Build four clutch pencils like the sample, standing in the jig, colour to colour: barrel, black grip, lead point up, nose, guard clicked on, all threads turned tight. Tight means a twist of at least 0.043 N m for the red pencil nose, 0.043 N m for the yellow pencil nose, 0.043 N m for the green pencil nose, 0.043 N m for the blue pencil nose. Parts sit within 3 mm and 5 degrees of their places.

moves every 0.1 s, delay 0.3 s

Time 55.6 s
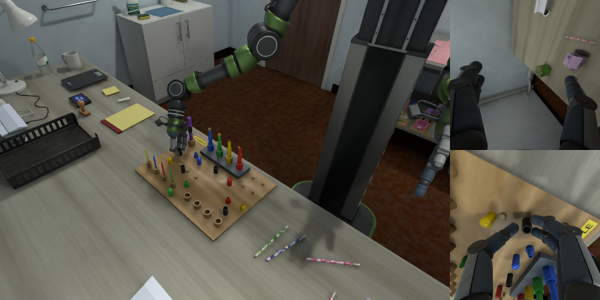C541 R453684466500600500526500597016t500482645i512516646m488515647e533586492 L593592337449551431531586541126t500575645i512426647m488426647e659596427

Rt500499500i500495500m500499500
Ri500495500m500501500
Rt500501500i500499500m500499500
Rt500505499i500499499m500496499
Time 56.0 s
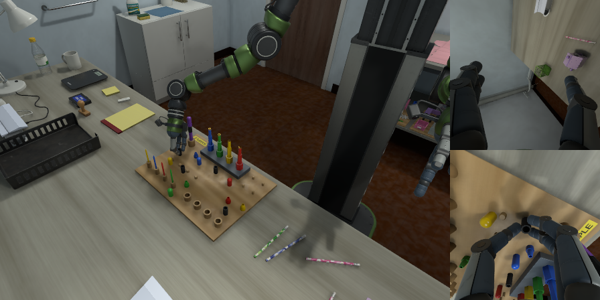C541 R453684466500600500526500597008t500486645i512512646m488512647e533586492 L593592337449551431531586541126t500575645i512426647m488426647e659596427

Rt500507498
R501498501t500504499m500497499
R501496501i500498499m500497499
R501491501t500503499i500497499m500496499
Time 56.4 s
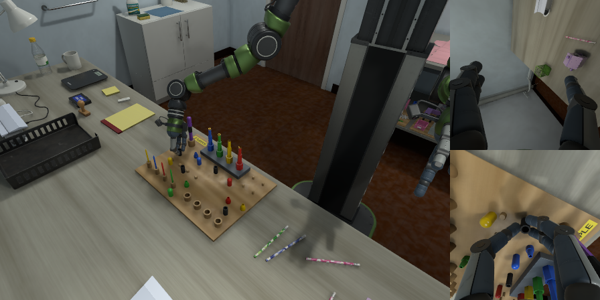C541 R453684466500600500526500597008t500485645i512510647m488511647e533586492 L593592337449551431531586541126t500575645i512426647m488426647e659596427

R502488500t500504499
R501486500m500495498
R501486500t500505498i500497499
R501490500
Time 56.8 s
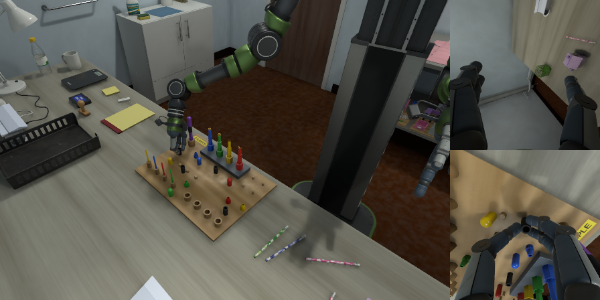C541 R453683466500600500526500597007t500486645i512510646m488511647e534587492 L593592337449551431531586541126t500575645i512426647m488426647e659596427

Ri500496499
hold
hold
R501489500
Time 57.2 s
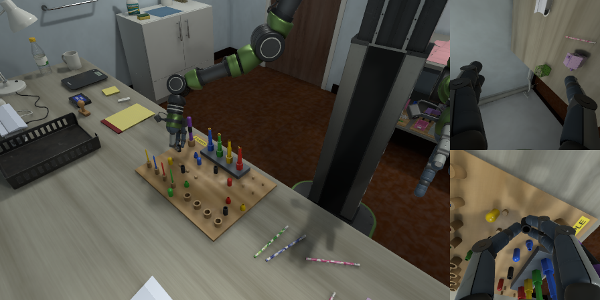C541 R453679466500600500526500597006t500487645i512510646m488510647e536588492 L593592337449551431531586541126t500575645i512426647m488426647e659596427

R501479501i500496498m500495498
R501465501
R502457501t500505498
R506456501
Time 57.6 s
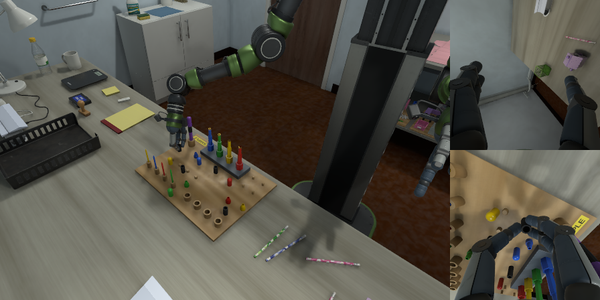C541 R454678466500600500526500597006t500487645i512509647m488510647e537588492 L593593337449551431531586541126t500575645i512426647m488426647e659596427

R512460501t500506498m500494498
R525465501501500499500
R538466502502500499500
R549469503502499499500
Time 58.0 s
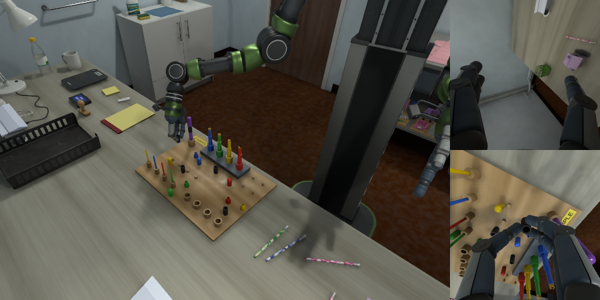C541 R454665466500600500526500597006t500487645i512509646m488510647e542590493 L593592337449551431531586541126t500575645i512426647m488426647e659596427

R555473503503499499500
R555480503
R551487503502500498500
R539497503502500498500
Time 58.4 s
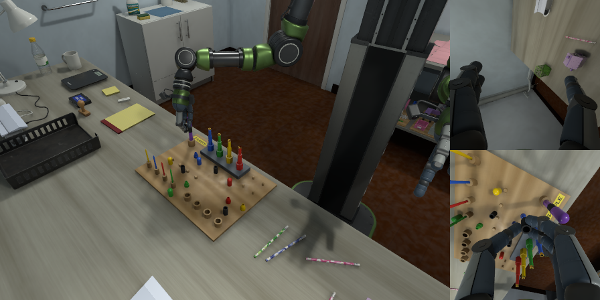C541 R464654466500600501526499597005t500487645i512509646m488510647e554594494 L592593337449551431531586541126t500575645i512426647m488426647e659596427

R526505502
R513507501
hold
hold
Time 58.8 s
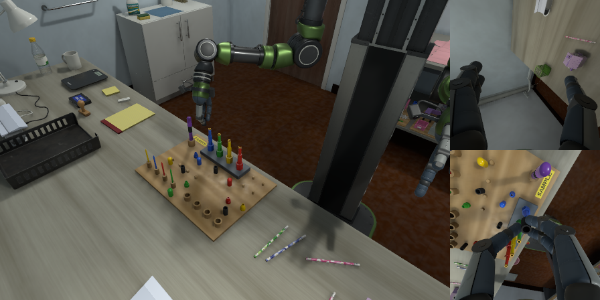C541 R482648468501600504525496597005t500487645i512509646m488510647e570596496 L593592337449551431531586541126t500575645i512426647m488426647e659596427

hold
hold
hold
R501500500500501500500
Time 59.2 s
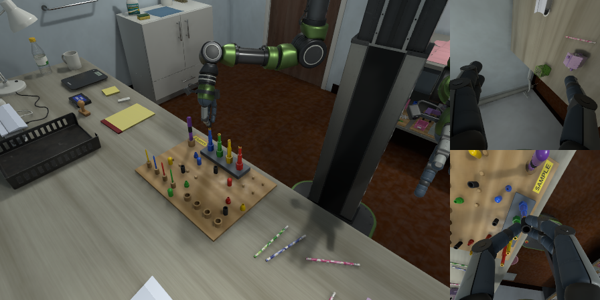C541 R485650468502600505525495597005t500487645i512509646m488510647e573596497 L593593337449551431531586541126t500575645i512426647m488426647e659596427

R501501499
R501504499
R501505500
R501506501
R501506501
R501507501
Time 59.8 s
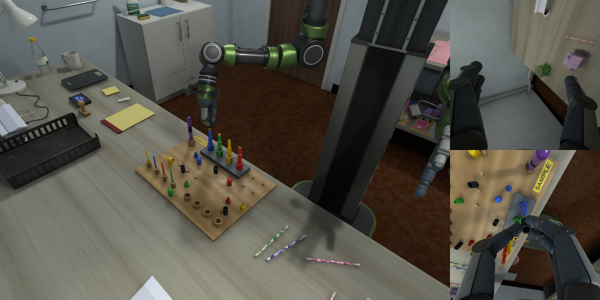C541 R485651467502600505526495596005t500487645i512509646m488510647e573596497 L593593337449551431531586541126t500575645i512426647m488426647e659596427

R500507501
R500506500
R500506500
R501506500
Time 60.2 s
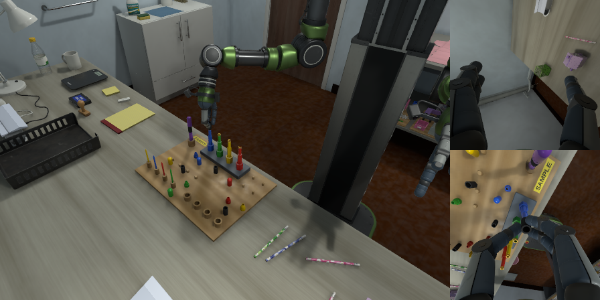C541 R485653468502600505526495596005t500487645i512509646m488510647e573596497 L593593337449551431531586541126t500575645i512426647m488426647e659596427

R501506501
R501506501
R501506501
R501507500
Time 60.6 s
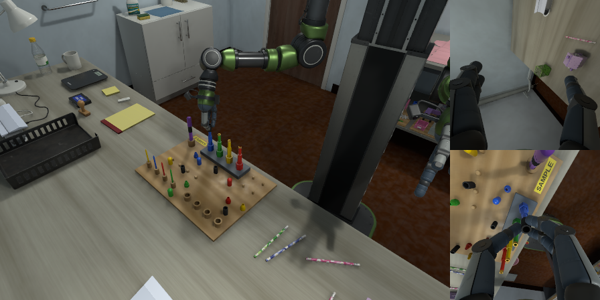C541 R485656468502600505526495596005t500487645i512509646m488510647e573596497 L593593337449551431531586541126t500575645i512426647m488426647e659596427

R501506500
R501506500
R501506501
R501506501
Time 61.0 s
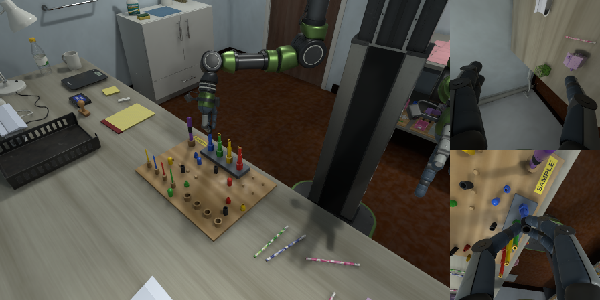C541 R485658468502600505526495596005t500487645i512509646m488510647e573596497 L593593337449551431531586541126t500575645i512426647m488426647e659596427

R501506501
hold
hold
hold
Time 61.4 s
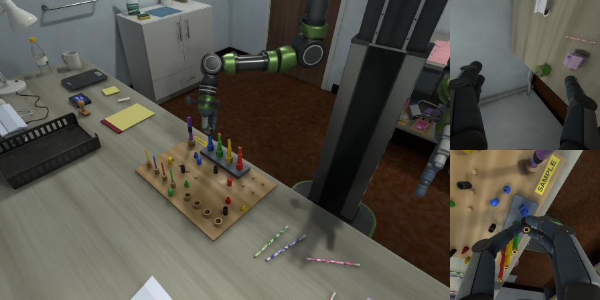C541 R485660468502600505526495596005t500487645i512509646m488510647e573596497 L593593337449551431531586541126t500575645i512426647m488426647e659596427

R501500500t500504499i500497499m500495498
Rt500501500i500499500m500498500
Rt500499500i500501500m500501500
Rt500498500i500502500m500502500
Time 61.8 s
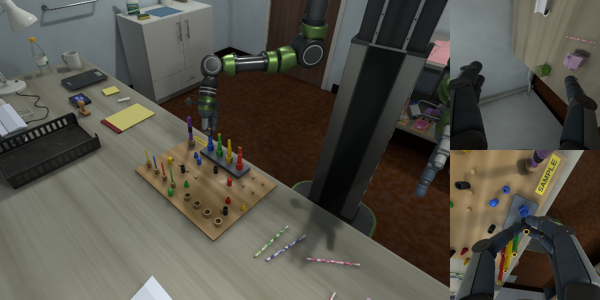C541 R485661468502600505526495596005t500487645i512509646m488510647e573596497 L593593337449551431531586541126t500575645i512426647m488426647e659596427

Rt500497500i500504500m500503500
Rt500496500i500505500m500504500
Rt500494500i500509500m500508500
Rt500496500i500507500
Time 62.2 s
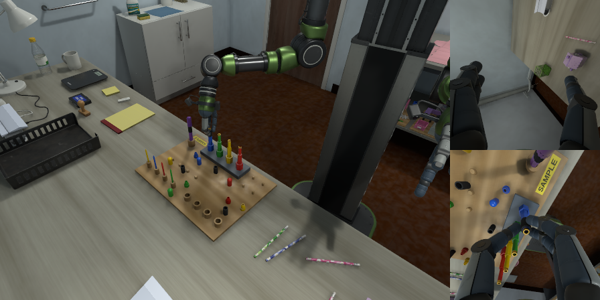C541 R485661468502600505526495596009t500485645i512511646m488512647e573596497 L593593337449551431531586541126t500575645i512426647m488426647e659596427

hold
R501498501
R500489501m500500499
R500480501500499500500
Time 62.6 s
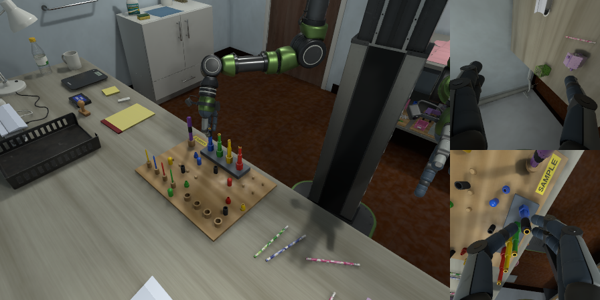C541 R485662468502600505526495596022t500480645i512519646m488519647e573596497 L593593337449551431531586541126t500575645i512426647m488426647e659596427

R501474500
R502474497499497500500
R504480490499490500500
R505487481499482500500
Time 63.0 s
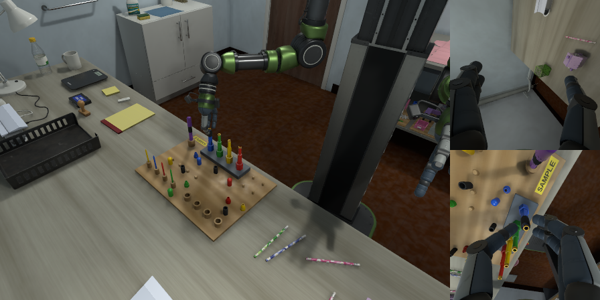C541 R485659468502600505526495597023t500480645i512520647m488519646e573596497 L593592337449551431531586541126t500575645i512426647m488426647e659596427

R507495472498474500500t500504499i500497499m500498500
R508500466498469500500t500501500i500499500m500501500
R509507462497465500500t500503499i500498499m500498499
R510515461497464500500t500499501i500500501m500500501
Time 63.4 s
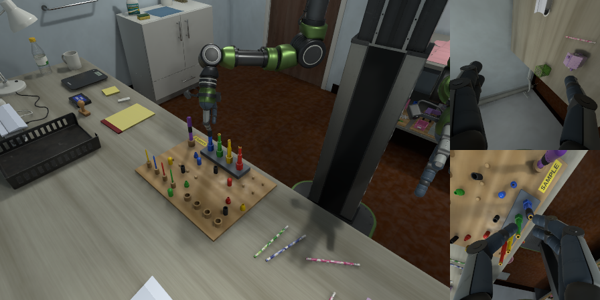C541 R486652464501600504513496599023t500480645i512520647m488519646e572596496 L593592337449551431531586541126t500575645i512426647m488426647e659596427

R509526461497464499500m500500501
R509536464498467499500
R508545471498473499500
R506549479498480499500
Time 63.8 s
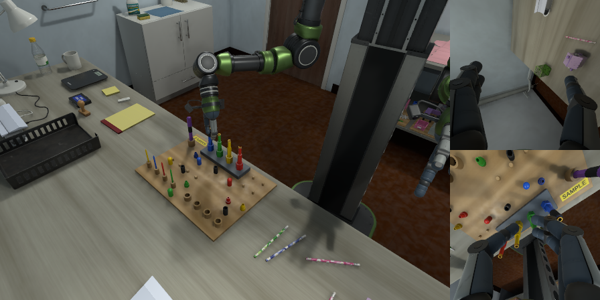C541 R489655451500600502472498596020t500481645i512518646m488518646e566595494 L593593337449551431531586541126t500575645i512426647m488426647e659596427

R504543488
R502533495499495500500
R502519499
hold
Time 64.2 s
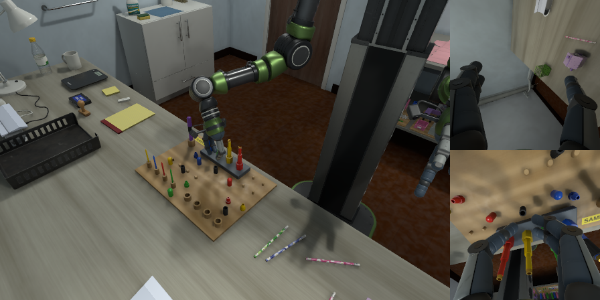C541 R491670441501600500444500583021t500481646i512519647m488519647e558594490 L593593337449551431531586541126t500575645i512426647m488426647e659596427

hold
hold
R501507500
R501514499500500501500
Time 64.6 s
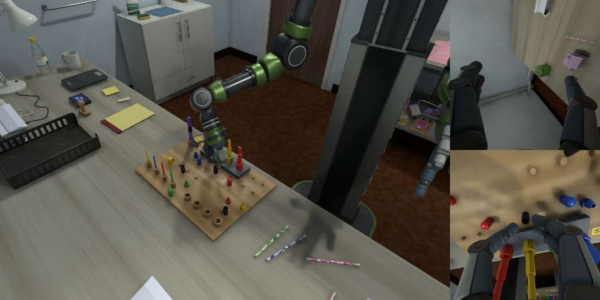C541 R491677440501600500442501582021t500481646i512519647m488519647e555593488 L593592337449551431531586541126t500575645i512426647m488426647e659596427

R501518499
R501516500
R501511501
R501507501
hold
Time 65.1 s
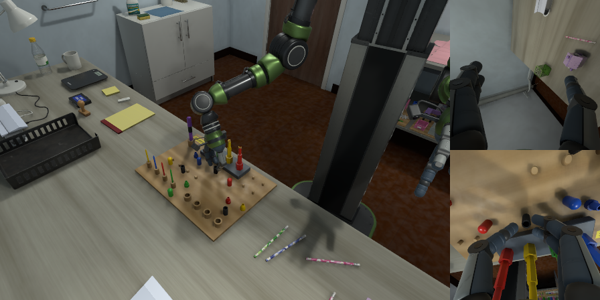C541 R491681440500600500442500582021t500481646i512519647m488519647e554593488 L593593337449551431531586541126t500575645i512426647m488426647e659596427

hold
hold
Rt500505500i500495500m500495500
Rt500506500i500494500m500494500
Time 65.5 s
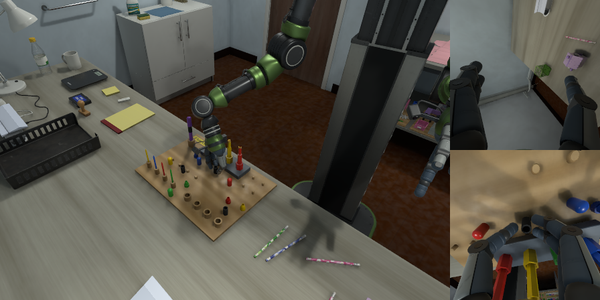C541 R491684440500600500442500582021t500481646i512519647m488519647e552593487 L593592337449551431531586541126t500575645i512426647m488426647e659596427

Rt500506500i500494500m500494500
Rt500506500i500494500m500494500
Rt500506500i500494500m500494500
Rt500501499i500498499m500494499
Rt500504498i500496498m500497498
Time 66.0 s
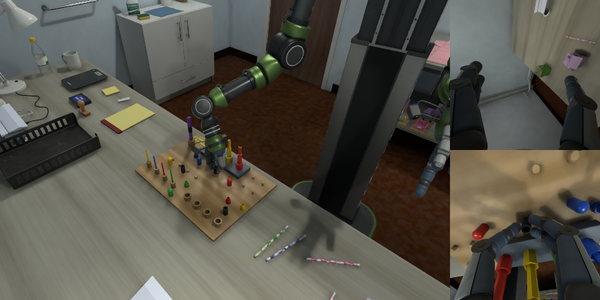C541 R491684440500600500442500582011t500486646i512514647m488514647e552593487 L593593337449551431531586541126t500575645i512426647m488426647e659596427

Rt500507496i500494497m500496497
R500499500t500509497
R500498500t500508497m500496498
R500495500
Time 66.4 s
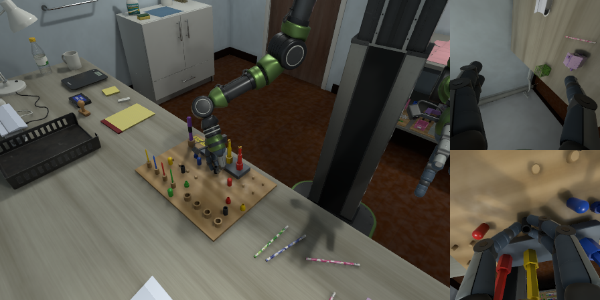C541 R491684440500600500442500582007t500487646i512511647m488510647e552593487 L593593337449551431531586541126t500575645i512426647m488426647e659596427

R501492500m500495499
R501488501
R501487501
R501486501
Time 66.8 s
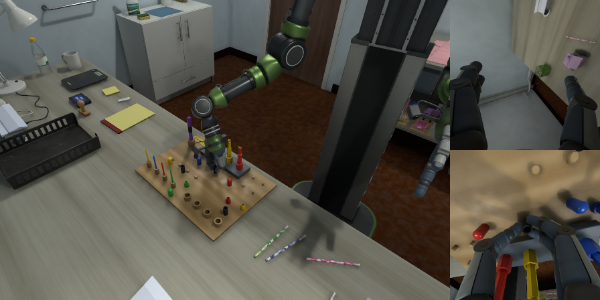C541 R491684440500600500442500582005t500489645i512511647m488511646e552593487 L593593337449551431531586541126t500575645i512426647m488426647e659596427

hold
R501495500
hold
hold
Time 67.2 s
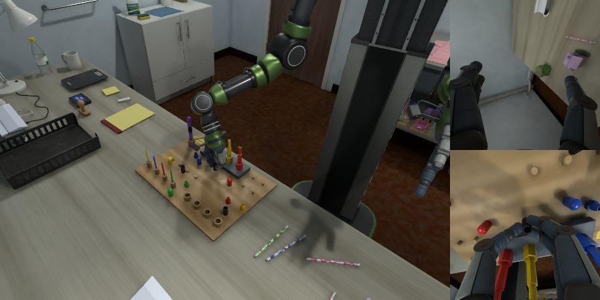C541 R491680440500600500442500582005t500489645i512511647m488511647e554593488 L593592337449551431531586541126t500575645i512426647m488426647e659596427

R501490501
R502479501500501500500
R503463503500504500500
R506452504500507500500
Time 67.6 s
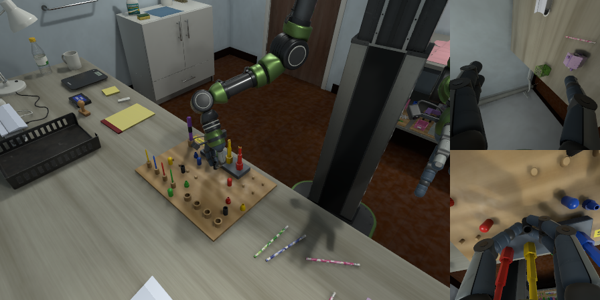C541 R491679440500600500442500582005t500489645i512511647m488511647e555593488 L593593337449551431531586541126t500575645i512426647m488426647e659596427

R510446507501511501500t500506498m500494498
R514447510501515501500
R517455512501519501500
R517463512501521501500
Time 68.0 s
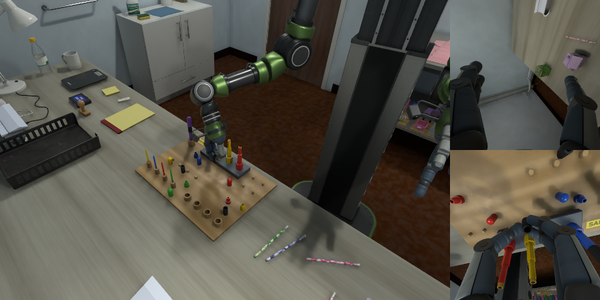C541 R492669440500600500445500584005t500489645i512511647m488511647e559594490 L593593337449551431531586541126t500575645i512426647m488426647e659596427

R518474512502522501500
R517482512502521501500
R517491512502520500500
R515497511501518500500
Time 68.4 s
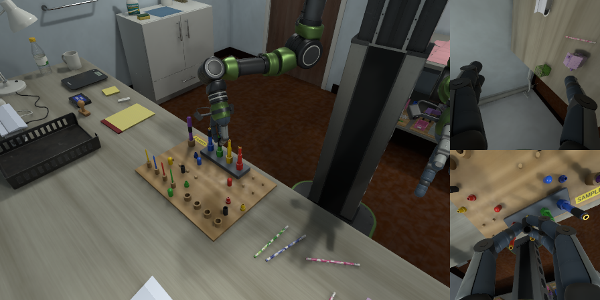C541 R496653444499600501463499593005t500489646i512511647m488511647e569596495 L593593337449551431531586541126t500575645i512426647m488426647e659596427

R512504509501514500500
R509508506501510501500
R505508504
hold
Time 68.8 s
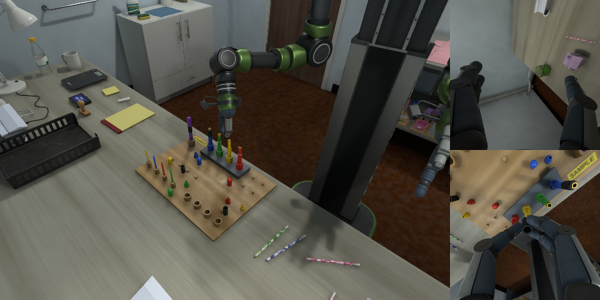C541 R502648448499600503486496599005t500489646i512511647m488511647e578596499 L593593337449551431531586541126t500575645i512426647m488426647e659596427

hold
hold
hold
R500500500
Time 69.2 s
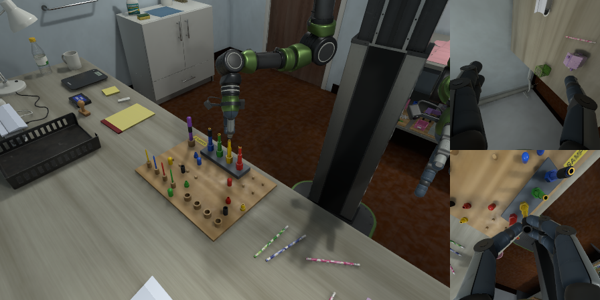C541 R504651449498600504495496600005t500489646i512511647m488511647e582595501 L593593337449551431531586541126t500575645i512426647m488426647e659596427

R500501500499500499500
R500502500
R500504500
R500506500
R501507501
